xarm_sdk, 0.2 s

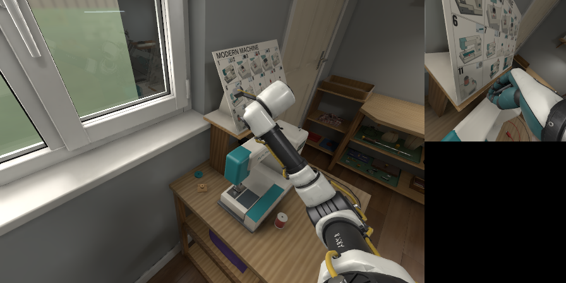R 498 -532 1055, 24 -13 -96, 56 -79 25, 0, tips 16 40 124, 24 53 125, 7 50 125, -10 40 64, -22 39 58. Base. Head -33 34. Camera 100 -54 1415, 66 -45 -61, -54 -84 3
arm.set_servo_cartesian([498.4, -531.7, 1055.2, 165.5, -6.8, 37.3])
arm.set_gripper_position(0)
arm.move_thumb(15.8, 40.4, 124.3)
arm.move_index(24.0, 52.9, 125.2)
arm.move_middle(6.5, 49.5, 125.1)
arm.move_ring(-9.6, 40.2, 63.9)
arm.move_little(-21.7, 39.3, 57.9)
base.move(0.0, 0.0, 0.0)
head.move(-32.9, 34.0)

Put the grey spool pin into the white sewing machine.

arm.set_servo_cartesian([502.5, -586.9, 1053.1, 168.4, -6.2, 40.3])
arm.move_thumb(15.5, 42.4, 123.8)
arm.move_index(23.7, 52.2, 125.0)
arm.move_middle(6.5, 48.7, 124.8)
arm.move_ring(-9.7, 40.3, 64.3)
arm.move_little(-21.5, 39.3, 58.4)
base.move(0.1, 0.0, 0.0)
head.move(-32.7, 34.0)
